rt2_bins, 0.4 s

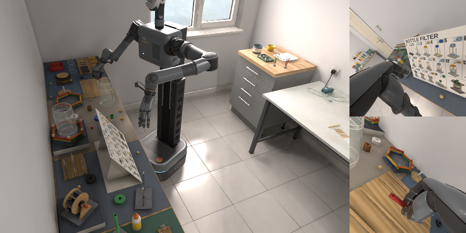R 251 -495 95, 0 -1 -100, 95 -31 0, 4, tips 17 36 123, 24 57 125, 6 57 124, -14 43 56. L 544 340 271, 0 1 -100, -87 -50 0, 96, tips 17 13 122, 29 -106 123, 6 -107 125, -18 -107 121. Base. Camera 1332 1135 1143, -64 -47 -61, -63 78 6

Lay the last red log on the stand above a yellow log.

0 140 131 128 128 128 187 255 128 128 128 128 128 128 128 128 128 128 128 128 128 128 128 128 128 128 0 128 128 128 128 128 128 128 128 128 128 128 128 128 128 128
